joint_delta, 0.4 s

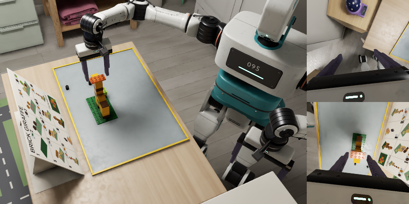R joints 94 76 -75 83 -92 109 -55, 424 -526 215, -1 0 -100, 88 -48 -1, 74. L joints 112 36 -90 89 -72 104 -125, 475 180 285, 0 0 -100, 0 -100 0, 128. Torso joints 323. Base. Camera 1082 162 1193, -54 -33 -77, -58 81 6

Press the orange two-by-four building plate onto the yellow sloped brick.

R481509494511501476502500 L499500500500500499500500 B500500500
